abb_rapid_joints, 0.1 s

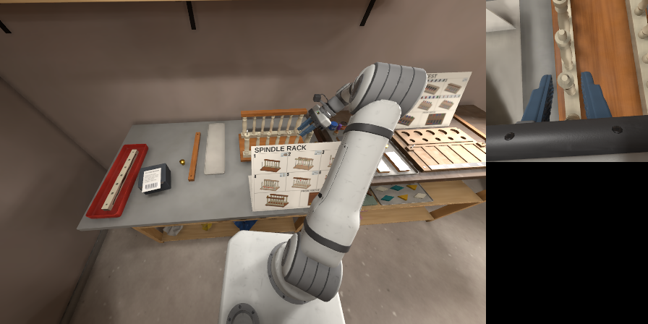R joints 20 39 84 32 79 -131, 615 -78 187, -9 60 -80, 99 14 -1, 30. Torso joints 482. Base. Camera 0 156 706, 62 5 -79, 8 -100 0
MoveAbsJ [20.1,39.4,83.9,32.5,78.8,-130.8], vmax, fine, tool0;
g_MoveTo 30.2;
Set_torso [481.9];
Set_base [0.0,0.0,0.0];

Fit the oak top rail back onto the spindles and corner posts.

MoveAbsJ [20.1,37.2,81.8,32.1,82.4,-128.5], vmax, fine, tool0;
